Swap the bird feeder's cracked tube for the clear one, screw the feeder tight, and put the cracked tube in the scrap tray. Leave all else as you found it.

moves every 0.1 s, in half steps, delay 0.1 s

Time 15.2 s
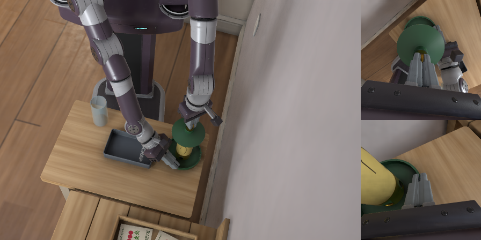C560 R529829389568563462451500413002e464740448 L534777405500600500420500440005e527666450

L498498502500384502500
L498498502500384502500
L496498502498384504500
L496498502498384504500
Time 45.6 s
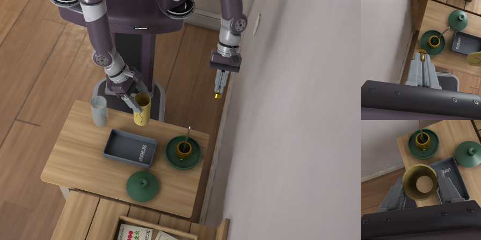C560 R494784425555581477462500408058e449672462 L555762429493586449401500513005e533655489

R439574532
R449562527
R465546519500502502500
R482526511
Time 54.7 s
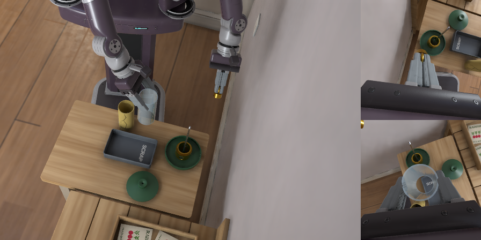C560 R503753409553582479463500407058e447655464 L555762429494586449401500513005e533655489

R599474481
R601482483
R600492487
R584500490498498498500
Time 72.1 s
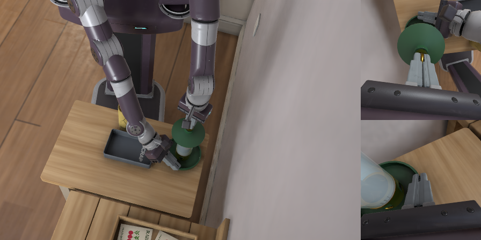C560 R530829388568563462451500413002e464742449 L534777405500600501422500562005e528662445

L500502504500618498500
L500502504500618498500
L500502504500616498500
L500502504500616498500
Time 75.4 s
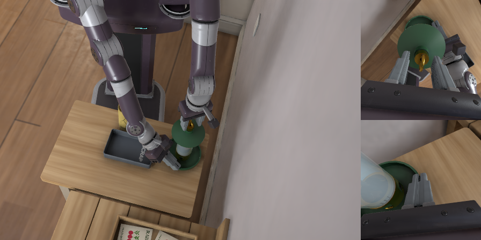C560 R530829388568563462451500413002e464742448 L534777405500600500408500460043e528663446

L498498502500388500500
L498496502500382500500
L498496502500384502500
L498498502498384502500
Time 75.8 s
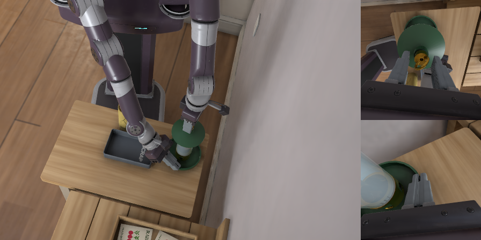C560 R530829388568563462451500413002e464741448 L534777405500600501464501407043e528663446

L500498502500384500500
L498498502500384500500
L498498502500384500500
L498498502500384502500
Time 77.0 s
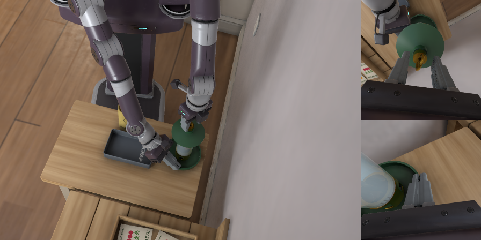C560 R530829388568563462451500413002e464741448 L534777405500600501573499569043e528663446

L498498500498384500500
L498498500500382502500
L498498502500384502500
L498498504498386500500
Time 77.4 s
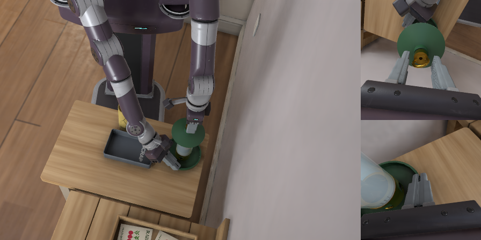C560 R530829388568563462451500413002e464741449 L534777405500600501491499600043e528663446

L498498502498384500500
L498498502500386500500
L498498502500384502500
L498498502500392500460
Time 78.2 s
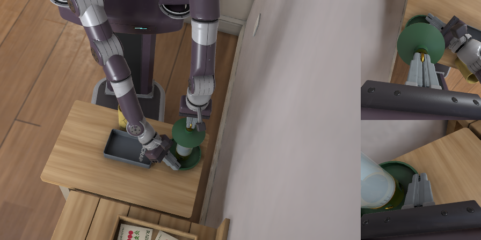C560 R530829388568563462451500413002e464742448 L534777405500600501400500507005e528663446

L500498502498550500500
L500498500500596498500
L498498500500614498500
L500498502500616498500
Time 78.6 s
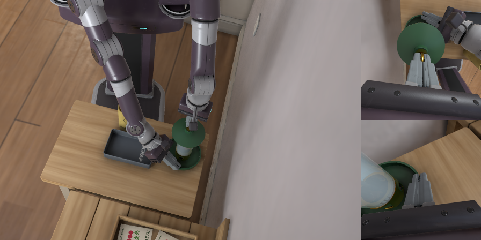C560 R530829388568563462451500413002e464742448 L534777405500600501410499543005e528663446

L500498502500616498500
L498498502500616498500
L498498502500618498500
L498498504500618498500
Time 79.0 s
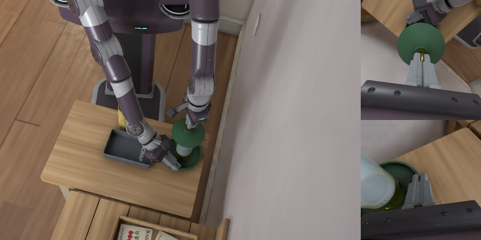C560 R530829388568563462451500413002e463742449 L534777405500600500477499597005e528663446

L498498504500614498500
L498498504500614498500
L500498504500618498500
L500498504498616498500
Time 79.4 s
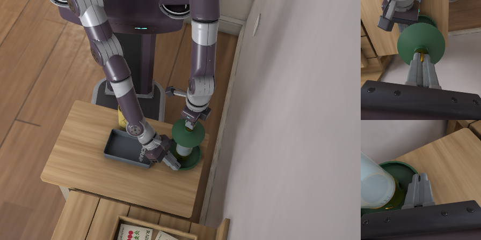C560 R530829388568562462451500413002e463742449 L534777405499600501562500579005e528663446

L500498504498616498500
L500498504498618498500
L500498502498616498500
L498498502498616498500
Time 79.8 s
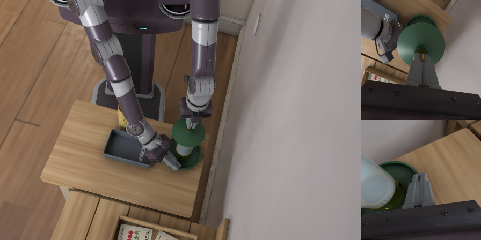C560 R530829388568563462451500413002e464741449 L534777405499600501600501500005e528663447

L498498502498616498500
L500498504498616498500
L500498504498616498500
L500498502500614498500
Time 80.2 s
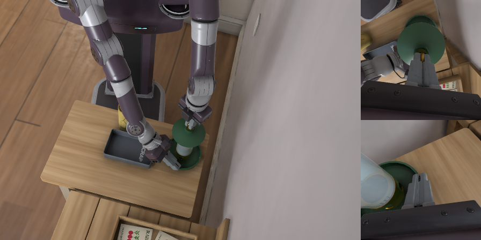C560 R530829388568563462451500413002e464741448 L534777405500600501562501422005e528663447

L500498502500616498500
L500498502498618498500
L500498502498616498500
L502498502500616498500
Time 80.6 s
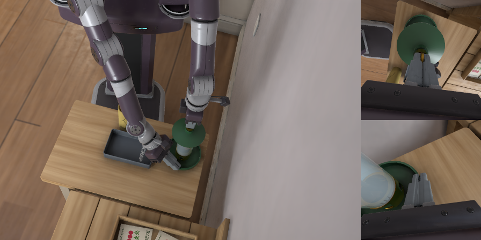C560 R530829388568563462451500413002e464741448 L534777405500600500467500406005e528664447

L502498502500614498500
L500498502498608498538
L500498502498566498500
L500498502500522498500
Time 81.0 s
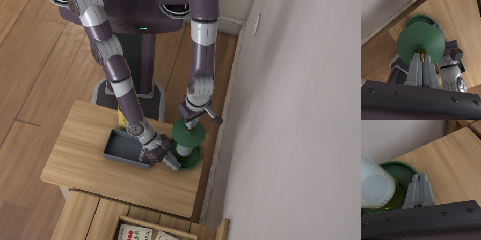C560 R530829388568563462451500413002e464742449 L534777405500600500411500454019e528664447

hold
hold
hold
L498498502500450502500
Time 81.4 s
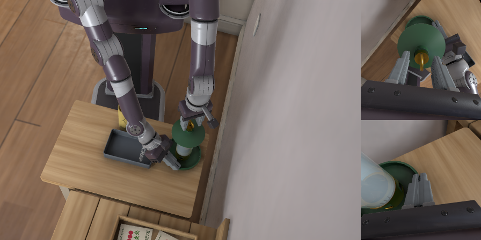C560 R530829388568563462451500413002e464742449 L534777405500600500407500463043e527664447

L498498502498400502500
L498498502498386500500
L498498502500384500500
L498498500500384502500
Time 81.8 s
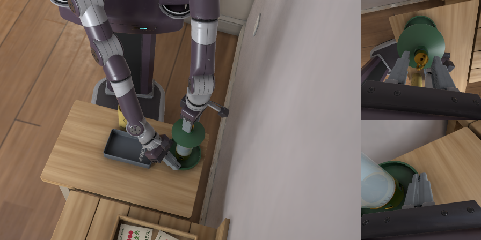C560 R530829388568563462451500413002e464742449 L534777405500600500454500411043e528663447

L498498502500384502500
L498498502500384500500
L498498502500384500500
L498498502500384502500
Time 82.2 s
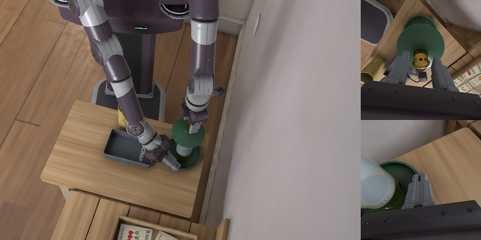C560 R530829388568563462451500413002e464742448 L534777405500600500542500409043e527664447

L498498502500386502500
L498498502500384502500
L498498502500384502500
L498498502500386502500
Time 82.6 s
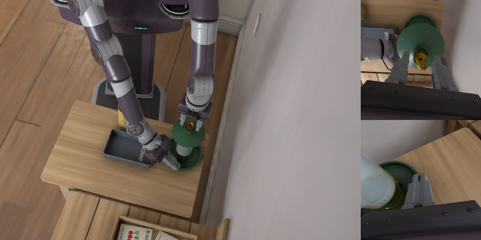C560 R530829388568563462451500413002e464741448 L534777405500600500597500476043e527664447

L498498502500386500500
L498498502500384500500
L498498502500386502500
L498498502500384502500
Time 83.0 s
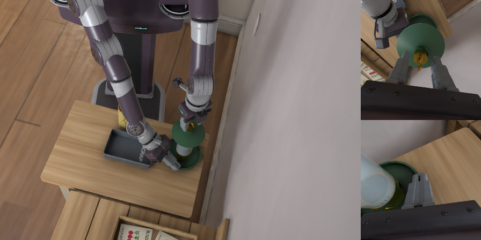C560 R530829388568563462451500413002e464741448 L534777405500600500580500560043e527664447

L498498502500384502500
L498498502500384500500
L498496502500384500500
L498498502498384500500
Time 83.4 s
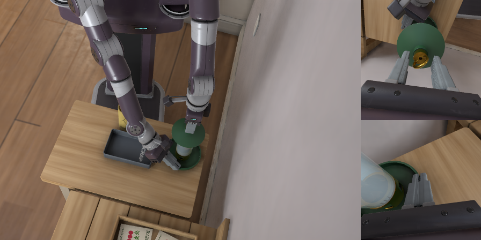C560 R530829388568563462451500413002e464741448 L534777405500600501503499600043e527664447

L498498502498384500500
L498498502500386502500
L498498500500386502500
L498498502500384500500
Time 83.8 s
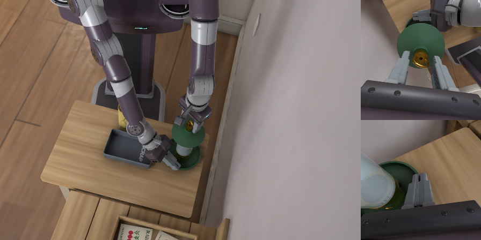C560 R530829388568563462451500413002e464741448 L534777405500600500424499565043e527664447

L498498502500392500460
L498498502498432500460
L498498502498478500462
L498498502500498500500
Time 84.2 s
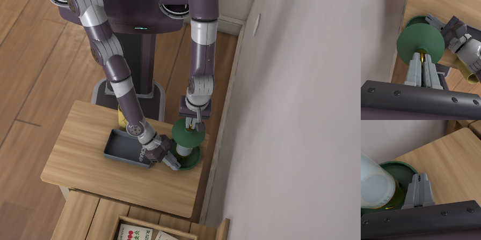C560 R530829388568563462451500413002e464741448 L534777405500600500400500507005e527664447

L500498502500508500500
L498498502500550498500
L498498502500596498500
L500498502500614498500
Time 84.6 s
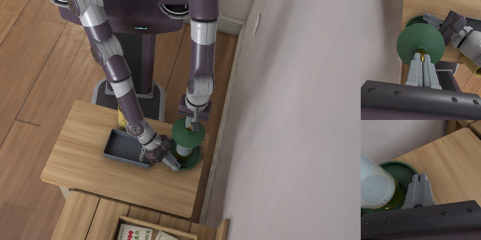C560 R530829388568563462451500413002e464742449 L534777405500600500406500533005e527664447

L498498502500614498500
L498498502500614498500
L498498502500618498500
L498498502500618498500
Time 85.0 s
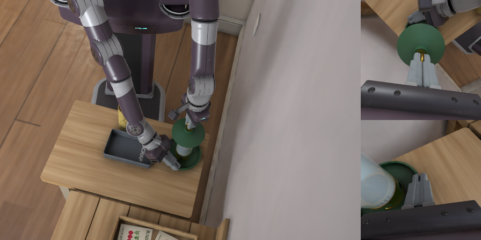C560 R530829388568563462451500413002e463742449 L534777405499600500466500594005e528664447

L498498502498618496500
L498498502498614496500
L500498502498616496500
L500498502498616496500
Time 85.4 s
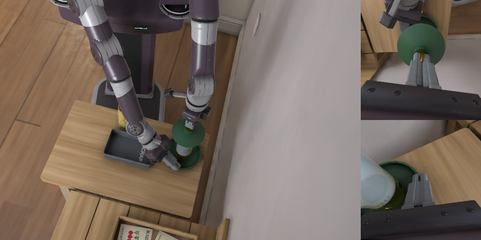C560 R530829388568562462451500413002e463742449 L534777405499600500553500585005e528664447

L498498502498616496500
L498498502498616498500
L500498502498616498500
L500498502498616498500
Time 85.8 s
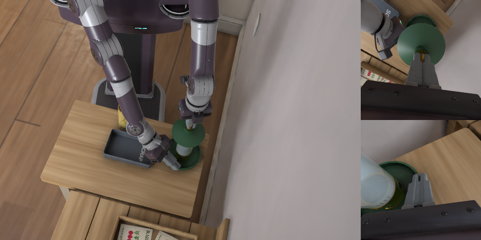C560 R530829388568563462451500413002e463741449 L534777405499600501599500511005e527664447

L498498502498616498500
L498498502498616498500
L500498502498614498500
L500498502498616500500
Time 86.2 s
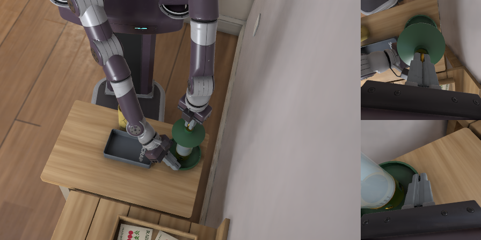C560 R530829388568563462451500413002e464741448 L534777405500600501571500430005e527664447

L500498502498618498500
L498498502498616498500
L500498502498616498500
L500498502498616498500
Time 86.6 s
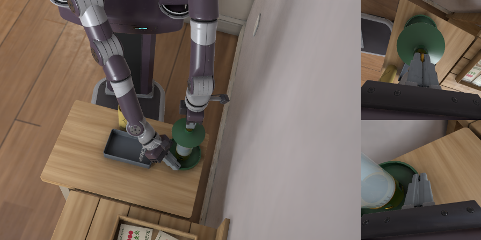C560 R530829388568563462451500413002e464741448 L534777405500600500489500401005e527665447

L500498502498616498500
L500498502498618498500
L500498502498608498538
L500498502498566498500
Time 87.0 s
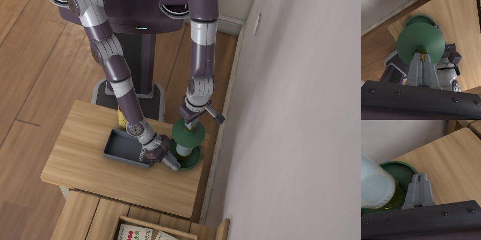C560 R530829388568563462451500413002e464741448 L534777405499600501416500445005e527665447

L500498502498522498500
hold
hold
hold
L498496502500450502500
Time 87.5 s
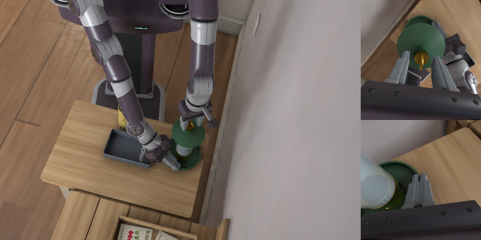C560 R530829388568563462451500413002e464741448 L534777405500600500407500463043e527664448

L498496502500400502500
L498498500500386500500
L498498500500386500500
L498498502500382502500
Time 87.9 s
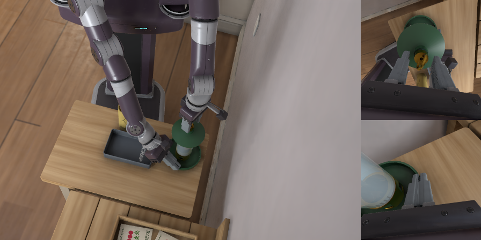C560 R530829388568563462451500413002e464741448 L534777405500600500444500417043e527664448

L498498502500382502500
L498498502500384500500
L498498502500386500500
L498498502500384502500
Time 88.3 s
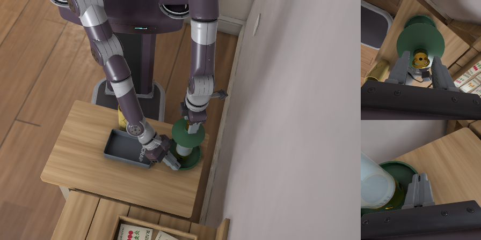C560 R530829388568563462451500413002e464741448 L534777405500600500530500405043e527665448

L498498502500384502500
L498498502500384502500
L498498502500384502500
L498498502500384502500
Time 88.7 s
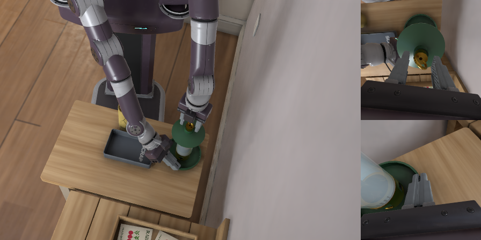C560 R530829388568563462451500413002e464741448 L534777405500600500593500464043e527665448

L498498502500384500500
L498498502500384500500
L498498502500386502500
L498498502500384502500
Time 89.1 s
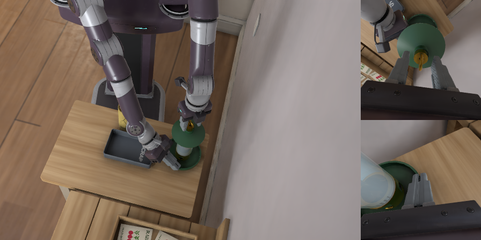C560 R530829388568563462451500413002e464741448 L534777405500600500586500550043e527665448

L500498502500382502500
L498498502500384502500
L498498502500386502500
L498498502500386500500
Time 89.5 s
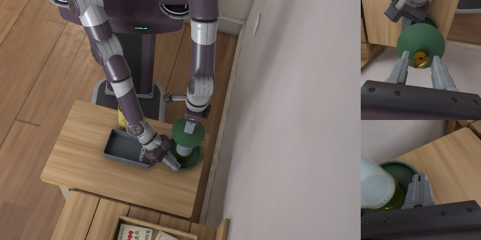C560 R530829388568563462451500413002e464741448 L534777405500600500514500599043e527665448

L498498502500384500500
L498498502498384500500
L498496500498384500500
L498496502500386502500
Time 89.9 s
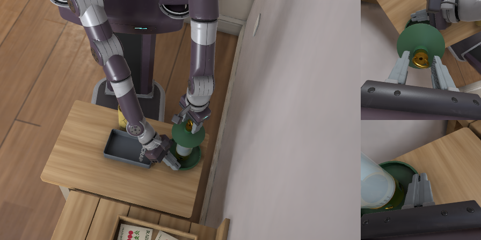C560 R530829388568563462451500413002e464741448 L534777405500600500431500572043e527665448

L498498502500392502460
L498498502500434500460
L498498502500478500468
hold
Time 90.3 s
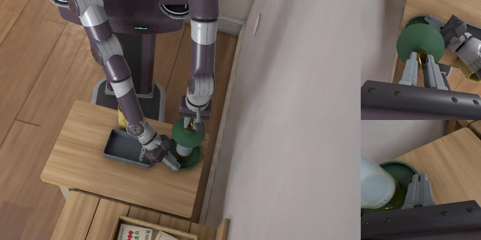C560 R530829388568563462451500413002e464741448 L534777405500600500400500508005e527665448

L500498502500508498500
L500498502500550498500
L498498502500596500500
L500498502500612498500
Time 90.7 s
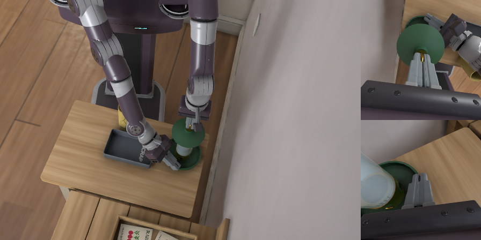C560 R530829388568563462451500413002e464741448 L534777405500600500403500524005e527665448

L500498502500616498500
L500498502500618498500
L500498502500616498500
L500498502498616498500
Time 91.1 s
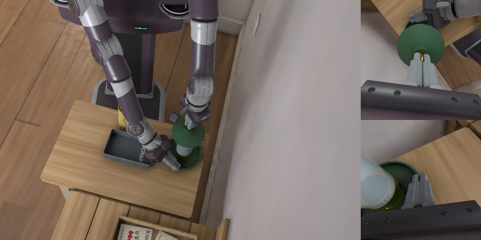C560 R530829388568563462451500413002e464741448 L534777405499600500457499590005e527665448

L500498502498616498500
L500498502498618496500
L500498502498616496500
L500498500498614496500
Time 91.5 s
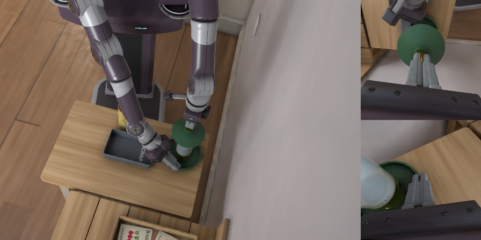C560 R530829388568563462451500413002e464741448 L534777405499600500543500590005e527665448

L500498500498616496500
L500498500498616498500
L500498500498618498500
L500498500496616498500
